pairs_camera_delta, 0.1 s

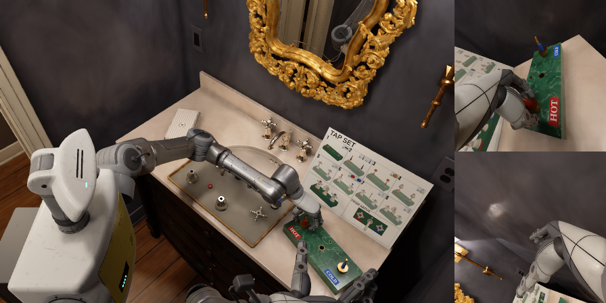R 186 189 638, 50 -54 67, 86 39 -33, 104, tips 9 -10 133, 25 112 135, 7 113 135, -11 113 131. L 291 270 1394, -1 67 74, -92 -30 26, 37, tips 14 -25 134, 25 -78 136, 8 -79 135, -11 -46 61. Base. Camera 1288, -1 -67 -74

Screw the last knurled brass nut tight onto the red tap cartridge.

R: position x=-1 y=+0 z=+0 rotation rx=+0.0 ry=+0.1 rz=+0.0 | L: position x=+1 y=+0 z=-1 rotation rx=+0.1 ry=-17.8 rz=-21.0 grip=-9 thumb thumb_x=+1 thumb_y=-5 thumb_z=+0 index index_x=+0 index_y=+6 index_z=+0 middle middle_x=-1 middle_y=+5 middle_z=+0 ring ring_x=+0 ring_y=+3 ring_z=+11 | base forward=+0 left=+0 turn_left=+0.0
